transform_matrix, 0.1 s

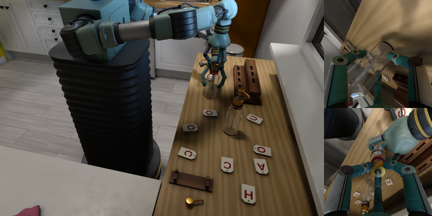R 531 90 195, -1 0 -100, 99 15 -1, 30, tips 0 -23 146, 20 11 146, -20 12 146. L 532 107 57, -3 -69 -72, 3 72 -69, 58, tips 0 32 145, 34 -19 146, -35 -19 146. Base. Camera 513 -875 701, -19 74 -64, 97 24 0
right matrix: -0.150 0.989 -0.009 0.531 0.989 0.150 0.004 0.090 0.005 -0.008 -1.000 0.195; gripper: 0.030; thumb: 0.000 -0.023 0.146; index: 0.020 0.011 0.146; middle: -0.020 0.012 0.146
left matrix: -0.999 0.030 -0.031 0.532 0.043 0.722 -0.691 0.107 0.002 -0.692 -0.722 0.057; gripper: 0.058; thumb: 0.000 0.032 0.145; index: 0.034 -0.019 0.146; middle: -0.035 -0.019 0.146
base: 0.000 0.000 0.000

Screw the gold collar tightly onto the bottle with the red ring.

right matrix: -0.084 0.996 -0.009 0.531 0.996 0.084 0.003 0.090 0.004 -0.009 -1.000 0.183; gripper: 0.016; thumb: 0.000 -0.010 0.140; index: 0.003 0.002 0.137; middle: -0.004 0.002 0.137
left matrix: -0.999 0.030 -0.031 0.532 0.043 0.721 -0.692 0.107 0.001 -0.692 -0.722 0.057; gripper: 0.043; thumb: 0.000 0.029 0.144; index: 0.015 -0.014 0.141; middle: -0.014 -0.013 0.140
